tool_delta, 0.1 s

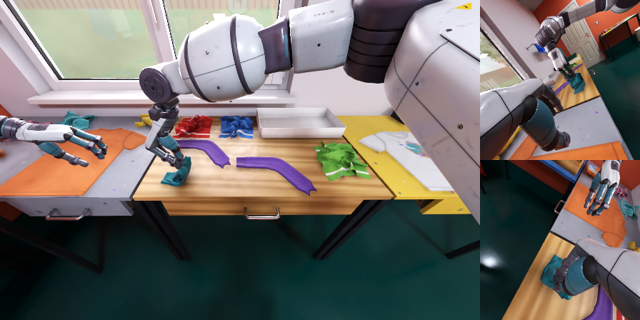R -210 372 403, 39 92 -5, -91 39 10, 0, tips 21 49 154, 31 64 155, 6 64 155. L -525 371 424, 35 93 11, -89 37 -26, 50, tips 21 -23 154, 30 -93 155, 5 -93 155. Base. Head 0 42. Camera 1220, 0 67 74, 100 0 0

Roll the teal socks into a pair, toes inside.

R502513490507497495500t502519493i499487495m500494497 L500500500500500500499t500500500i500500500m500500500 B500500500
